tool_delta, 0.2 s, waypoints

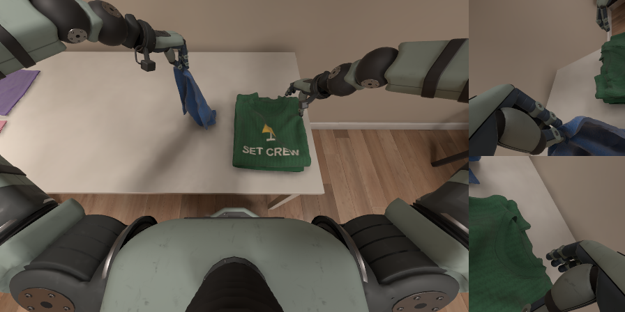R 209 459 404, 0 100 0, -33 0 94, 81, tips 13 -9 103, 18 88 105, 3 88 105, -11 88 102. L -148 349 451, 15 98 14, -69 20 -69, 0, tips 12 -28 105, 18 -41 105, 2 -41 106, -10 -38 102. Base. Head 0 66. Camera 1418, 0 91 40, 100 0 0

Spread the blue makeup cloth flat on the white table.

R500500482500500500500t500500500i500500501m500500500r501500500 L500496482500500500500t506464481i497520489m503512493r500500500 B500500500
